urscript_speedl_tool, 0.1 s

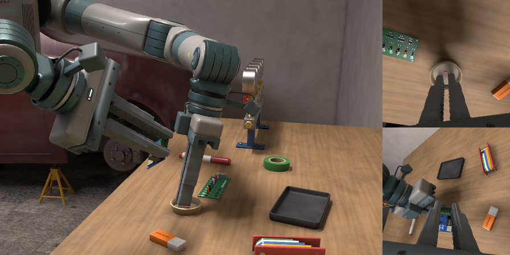R -44 191 636, 67 54 51, -15 77 -62, 19. L -9 335 756, -21 98 -4, 17 0 -98, 9. Camera 1202, 0 25 97, 100 -1 0

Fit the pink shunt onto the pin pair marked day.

speedl(in_tool([0.000, 0.000, 0.000, 0.00, 0.00, 0.00]), a=5) # right
rq_move(255) # right
speedl(in_tool([-0.002, 0.000, 0.013, 0.00, 0.00, 0.00]), a=5) # left
rq_move(236) # left
